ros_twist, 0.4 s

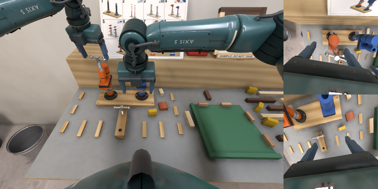R 447 15 201, 21 -1 -98, -2 -100 0, 91. L 586 196 271, 20 -6 -98, -24 -97 1, 91. Base. Head 0 44. Camera 111 0 501, 72 0 -69, 0 -100 0

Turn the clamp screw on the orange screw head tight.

right_twist: {linear: {x: 0.000, y: 0.000, z: 0.000}, angular: {x: 0.00, y: 0.00, z: 0.00}}
right_gripper: {position: 0.090}
left_twist: {linear: {x: -0.074, y: 0.023, z: -0.004}, angular: {x: 0.00, y: 0.00, z: 0.00}}
left_gripper: {position: 0.091}
cmd_vel: {linear: {x: 0.000, y: 0.000}, angular: {z: 0.000}}
head: {pan: 0.00, tilt: 0.00}
